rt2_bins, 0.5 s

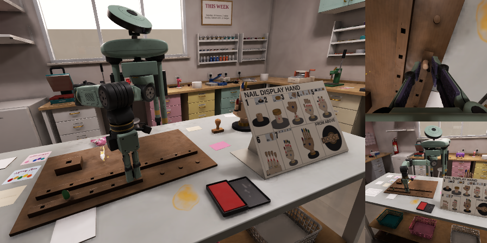R 793 -139 55, -4 0 -100, 95 31 -3, 25. Base. Camera 1282 -126 378, -89 31 -34, 34 94 -6

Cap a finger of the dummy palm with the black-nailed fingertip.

0 128 128 128 128 128 128 255 128 128 128
